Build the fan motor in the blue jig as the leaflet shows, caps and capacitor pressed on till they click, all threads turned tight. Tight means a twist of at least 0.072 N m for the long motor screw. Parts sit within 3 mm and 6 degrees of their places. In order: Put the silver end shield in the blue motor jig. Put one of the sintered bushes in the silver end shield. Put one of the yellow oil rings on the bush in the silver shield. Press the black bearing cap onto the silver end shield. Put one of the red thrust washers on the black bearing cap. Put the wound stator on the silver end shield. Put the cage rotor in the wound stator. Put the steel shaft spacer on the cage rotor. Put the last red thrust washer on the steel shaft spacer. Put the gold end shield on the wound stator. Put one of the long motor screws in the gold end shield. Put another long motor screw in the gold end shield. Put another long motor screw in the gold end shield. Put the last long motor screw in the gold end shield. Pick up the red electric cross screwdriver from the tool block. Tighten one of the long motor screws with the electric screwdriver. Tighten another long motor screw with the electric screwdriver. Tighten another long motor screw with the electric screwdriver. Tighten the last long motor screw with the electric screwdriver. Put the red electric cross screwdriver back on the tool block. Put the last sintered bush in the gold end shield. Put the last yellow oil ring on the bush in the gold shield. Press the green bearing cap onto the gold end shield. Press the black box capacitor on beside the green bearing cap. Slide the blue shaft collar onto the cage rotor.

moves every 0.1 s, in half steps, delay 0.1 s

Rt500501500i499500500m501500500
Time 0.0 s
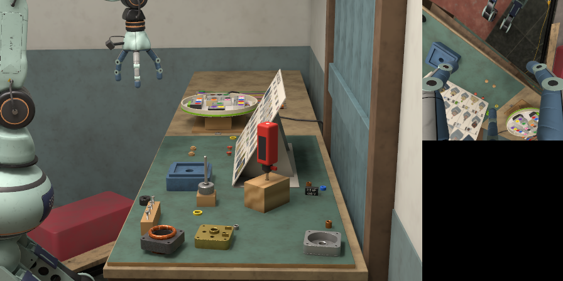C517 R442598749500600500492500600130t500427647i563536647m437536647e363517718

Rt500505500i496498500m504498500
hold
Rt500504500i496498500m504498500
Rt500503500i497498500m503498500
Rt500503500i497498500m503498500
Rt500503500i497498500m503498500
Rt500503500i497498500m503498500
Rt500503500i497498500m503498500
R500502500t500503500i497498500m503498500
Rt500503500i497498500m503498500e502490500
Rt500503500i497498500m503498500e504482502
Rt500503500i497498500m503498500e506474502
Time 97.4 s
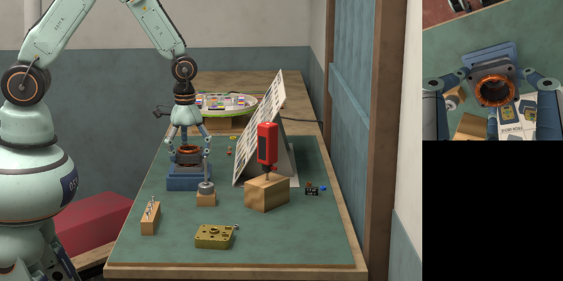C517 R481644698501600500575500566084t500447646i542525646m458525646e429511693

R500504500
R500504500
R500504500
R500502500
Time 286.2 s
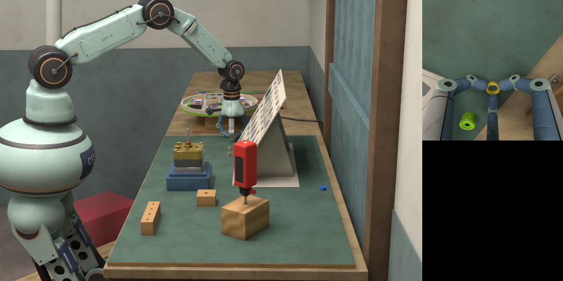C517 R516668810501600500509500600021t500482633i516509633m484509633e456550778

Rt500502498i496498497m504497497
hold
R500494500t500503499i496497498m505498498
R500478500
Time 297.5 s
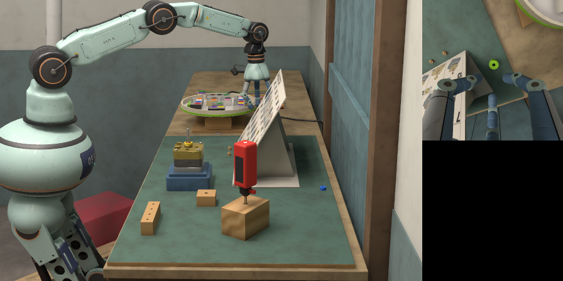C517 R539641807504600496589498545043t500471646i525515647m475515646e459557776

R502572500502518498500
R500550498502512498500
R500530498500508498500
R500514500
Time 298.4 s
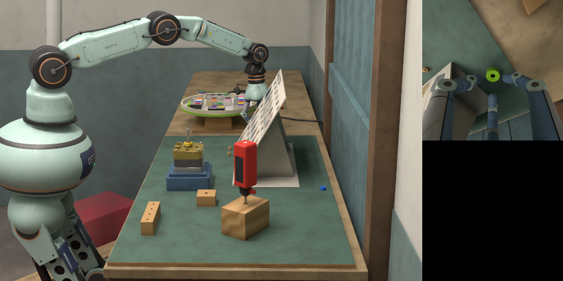C517 R539654807505600496593497535043t500471646i525515647m475515646e461563777

R502522500
R502532500
R502536500
R500530500
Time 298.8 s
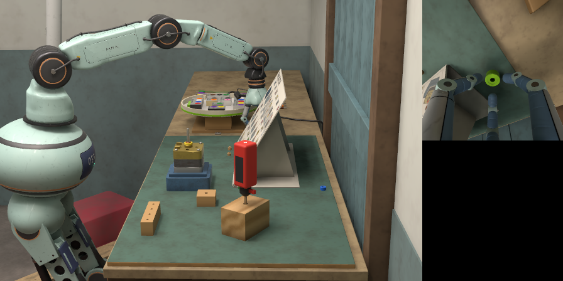C517 R540660807505600496593497535043t500471646i525515647m475515646e462567777

R500518500
R500510500
hold
hold
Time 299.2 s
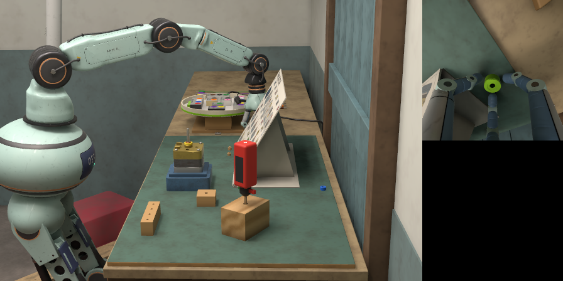C517 R540663807505600496593497535043t500471646i525515647m475515646e462569777

hold
Rt500504500i496497500m504498500
hold
Rt500504500i495497500m504498500
Rt500504500i495498500m504497500
Rt500504500i495498500m504497500
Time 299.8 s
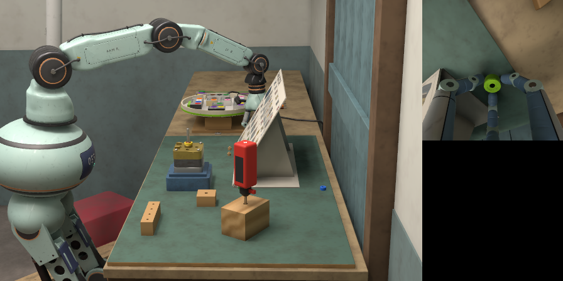C517 R540663807505600496593497535034t500475646i521512647m478513646e462569777

Rt500504500i495497500m504497500
Rt500504500i495497500m504498500
Rt500502499i496497498m504498498
Rt500506497i491495495m509495495
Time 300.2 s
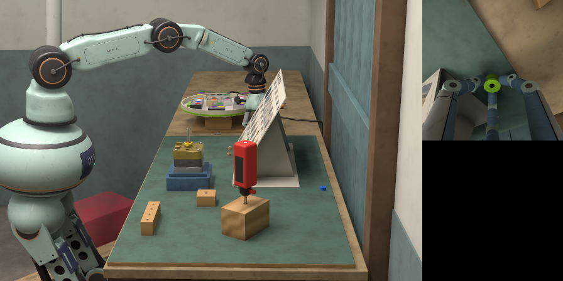C517 R540662807505600496593497535028t500478647i518511648m481511647e462569777

Rt500510495i486492492m514492492
R500492500t500511495
R500476500m513493494
R498460504t500510496m512493494
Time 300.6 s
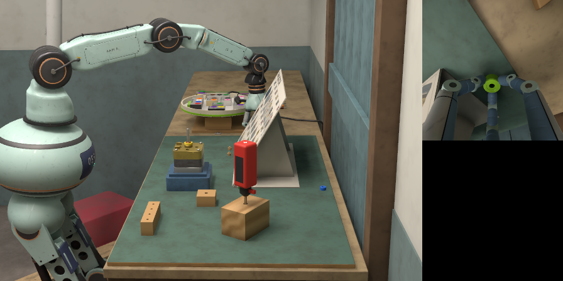C517 R540661807505600496593497535025t500478646i517510646m482510646e462567777

R493454507
R481454512
R460456519
R439456507
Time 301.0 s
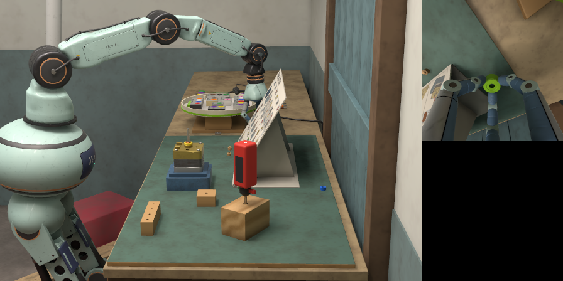C517 R537652809505600496593497536025t500478646i517510646m482510646e459557778

R423456481
R418456455
R419458439
R424462429
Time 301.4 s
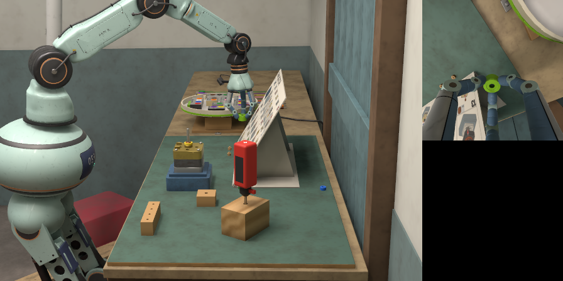C517 R521642803506600496593496536025t500478646i517510646m482510646e448533772

R428464424
R433466416500502502500
R437468414500504502500
R441468411500508504500
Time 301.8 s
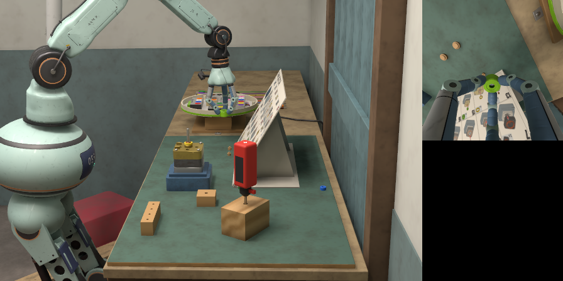C517 R505634786506600496594496535025t500478646i517510646m482510646e436517762

R445470409500516504500
R452472406502522502500
R458470402502524502500
R462472400500524504500
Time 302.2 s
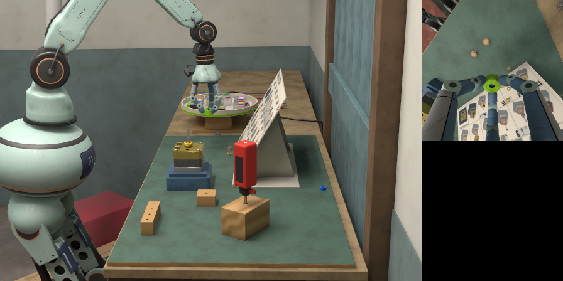C517 R494628766504600497597496523025t500478646i517510646m482510646e426507751

R464474399500522504500
R471474397502522502500
R477474396502524502500
R481478394500522502500
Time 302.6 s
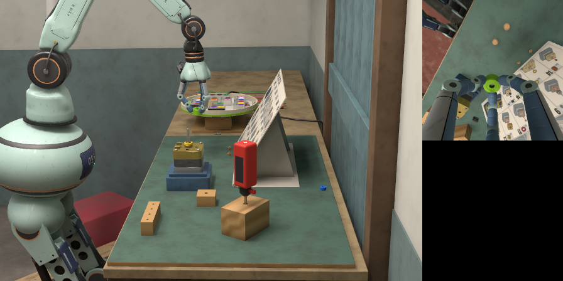C517 R486622744502600499600498506025t500478646i517510646m482510646e418502743

R485480392500520502500m511492494
R489482391498514502500
R495484391498508502500
R499490396
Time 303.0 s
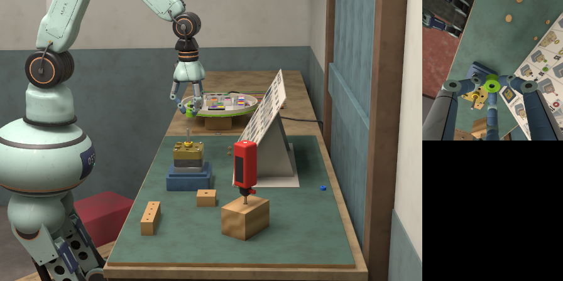C517 R483618721501600499600499493025t500478646i517510646m481510646e416502736

R500498402
R497508421
R492520447
R492528473
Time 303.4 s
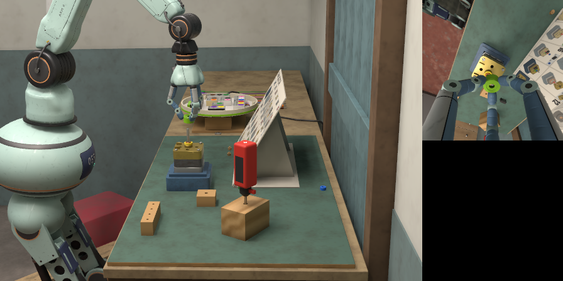C517 R483618702501600499600499492025t500478646i517510646m481510646e418504729

R497528492
R500518500
R500508500
R500502500
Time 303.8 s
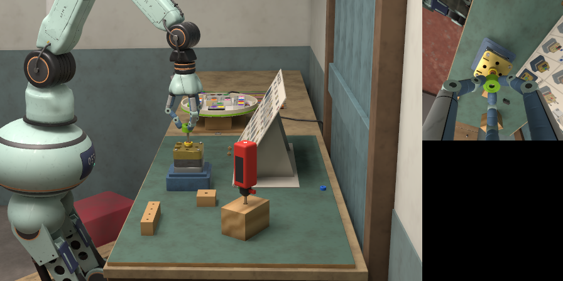C517 R482623699501600498600499492025t500478646i517510646m481510646e420505728

hold
hold
hold
R500502502496500498500
R500504504488500495500
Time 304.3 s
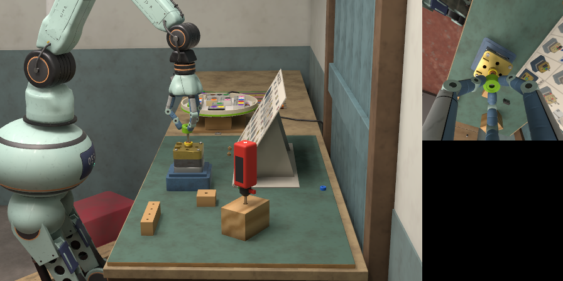C517 R482623699501600497600499492025t500478646i517510646m481510646e420505728

R500506504488500495500
R500508502
R502508500498500500500
R500508500
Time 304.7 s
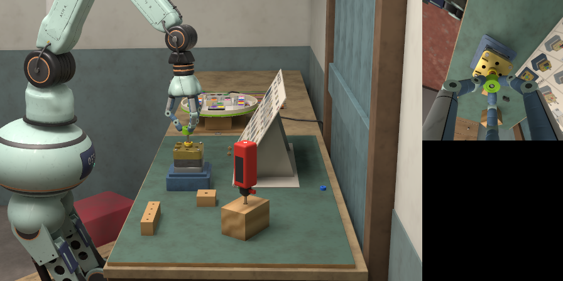C517 R482625700503600492600496492025t500478646i517510646m481510646e420505730

R500508500
R500508500
R500506500i488492494m512493495
R500504500
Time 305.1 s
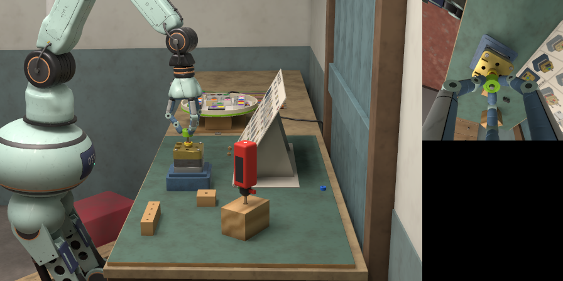C517 R482626700503600492600496492025t500478646i517510646m481510646e420505729

hold
hold
hold
R500510500
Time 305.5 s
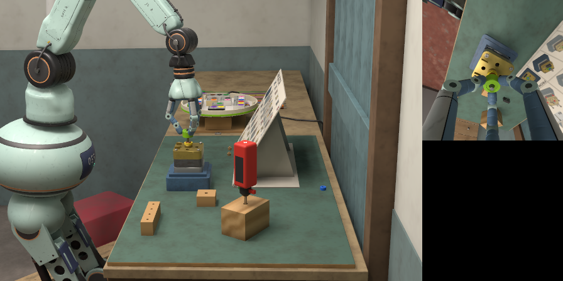C517 R482626700503600492600496492025t500478646i517510646m481510646e421505729

R498522500
R498528500
R500526500
R500520500
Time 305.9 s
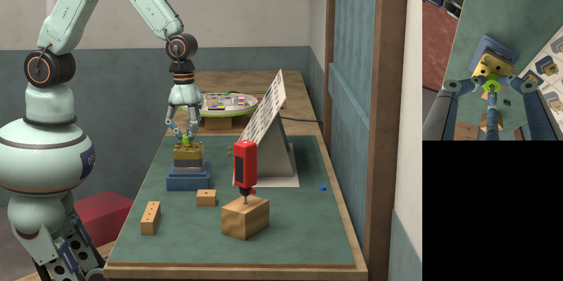C517 R482632700503600492600496492025t500478646i517510646m481510646e423507728

R500514500
R500508500
hold
hold
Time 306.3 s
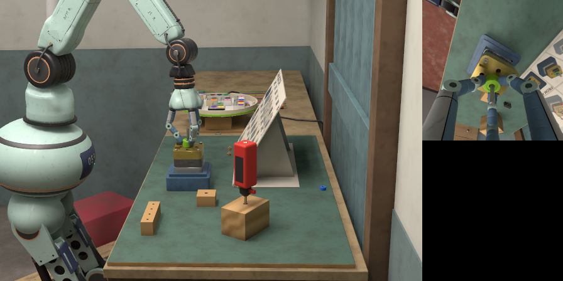C517 R482634700503600492600496492026t500478646i517510646m481510646e425508728

hold
R500506500t500517492i480487488m521488488
R500514500t500525487i471482479m530483480
R500518500t500525486i471482478m530483479
R500520500m530483479
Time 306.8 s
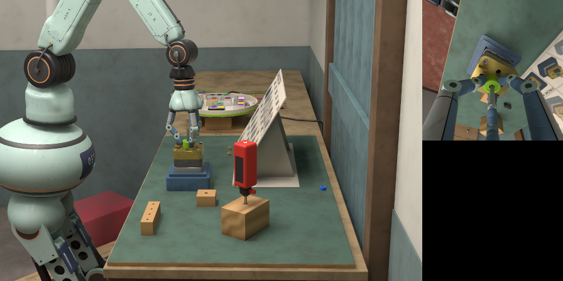C517 R482635700504600492600496492024t500480645i516510645m482510646e425508727

R500520500
Ri471483479m531483479
hold
hold
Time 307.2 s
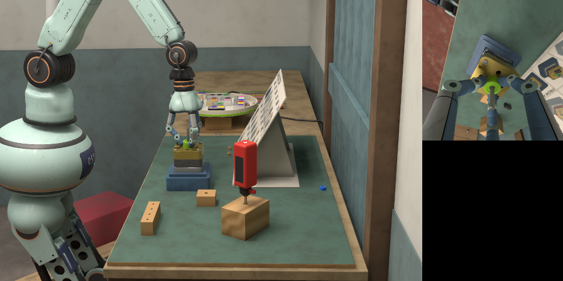C517 R482635700504600492600496492024t500480645i516510645m482510646e426509727

hold
R500508500t500515493i480487488m521488488
R500500500t500504499i495497498m506497498
R500500500t500498500i501500500m499500500
R500500500t500497500i503501500m497501500
R500490500t500494500i506503500m495503500
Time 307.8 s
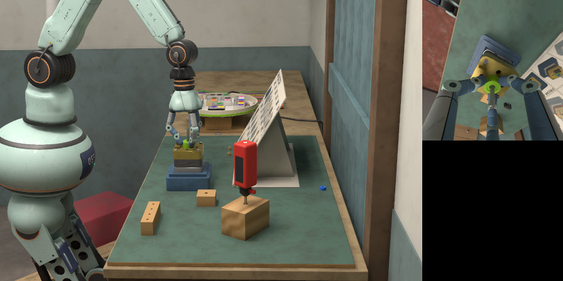C517 R482635700503600492600496492028t500478645i517511646m480511646e425508728

R500476500t500492501i508504501m495503500
R500454500t500495501
R500438500i504501501
R498440500
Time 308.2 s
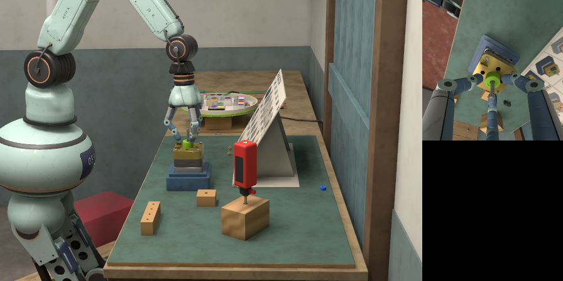C517 R482628700503600492600496492042t500471646i525515646m475514646e420505730

R500450500t500499500
R500466500
R500480500
hold
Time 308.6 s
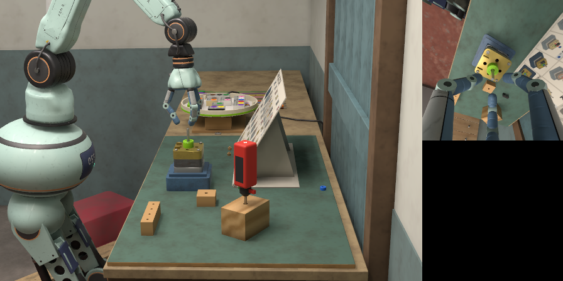C517 R482618700503600492600496492043t500470646i526515647m474514646e416502731

R500498500
hold
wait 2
B500499500
B500495500
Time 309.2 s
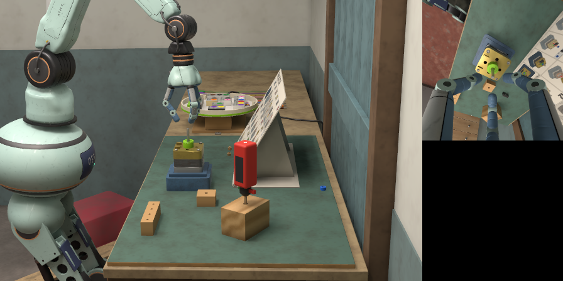C517 R482617700503600492600496492043t500470646i526515647m474514646e415502731

R500500498 B500490500
B500485500
B500480500
B500475500
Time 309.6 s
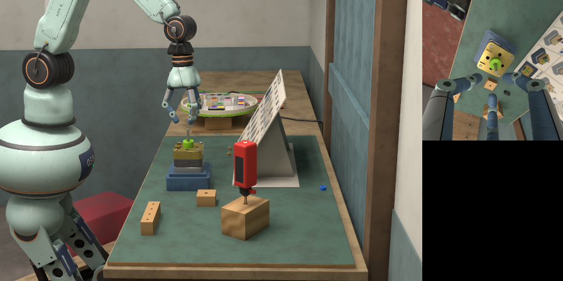C517 R482617694503600492600496492043t500470646i526514647m474514646e415502725

B500472500
B500469500
B500466500
B500464500
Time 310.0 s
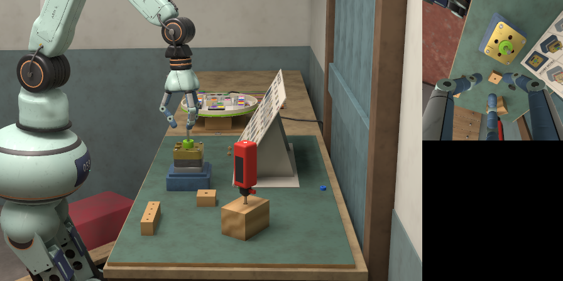C517 R481617680503600492600496492043t500470646i526514647m474514646e414502712

B500463501
B500464501
B500465500
B500466500
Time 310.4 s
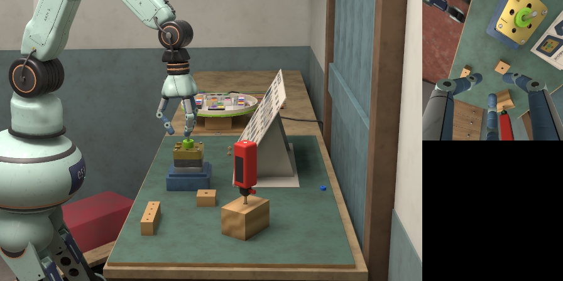C517 R480617665503600492600496492043t500470646i526514647m474514646e413502696

B500468500
B500470500
B501474500
B501479500
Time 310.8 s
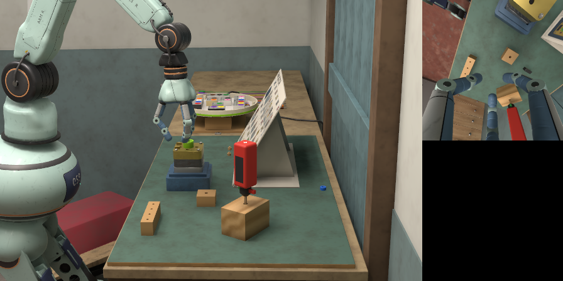C517 R479617651503600492600496492043t500470646i526514647m474514646e413502683

B500483500
B500488500
B500493500
hold
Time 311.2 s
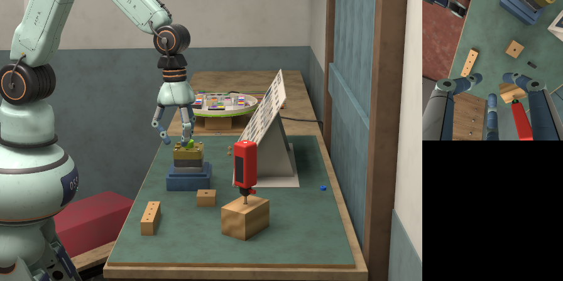C517 R479617646503600492600496492043t500470646i526514647m474514646e412502677

hold
hold
hold
hold
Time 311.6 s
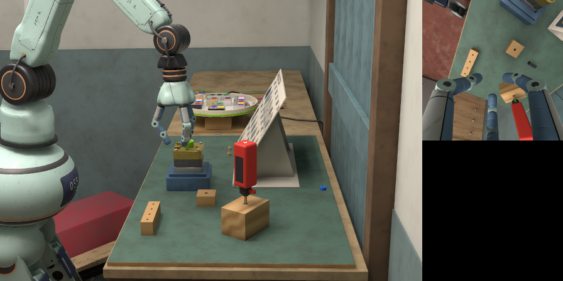C517 R479617646503600492600496492043t500470646i526514647m474514646e412502677

R512508501500504500500t500497500i503502500m497502500
R526520504502508500500
R548538506504514500500
R566550508504520498500
